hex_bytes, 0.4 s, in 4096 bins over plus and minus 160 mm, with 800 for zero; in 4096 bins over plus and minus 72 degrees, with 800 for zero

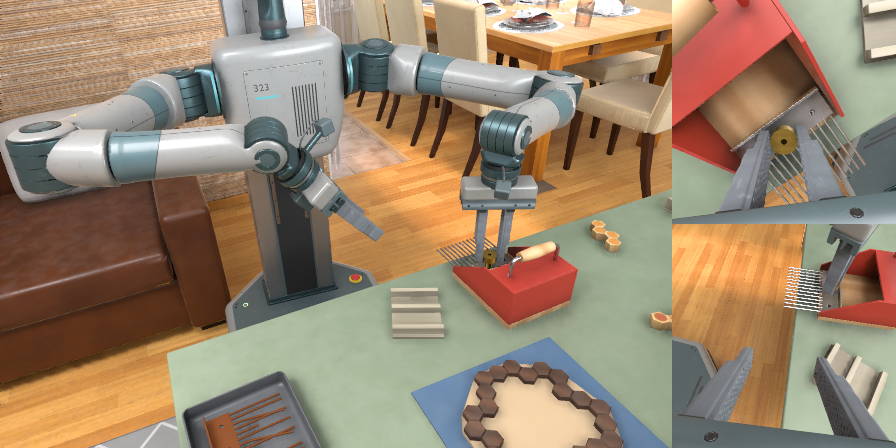R 21 510 782, 59 77 25, 39 0 -92, 70. L 266 608 790, 0 100 0, -100 0 8, 29. Camera 653, -4 55 84, 100 7 0

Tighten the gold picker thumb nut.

80080080080080080073B7FC7FD804800800800A7A
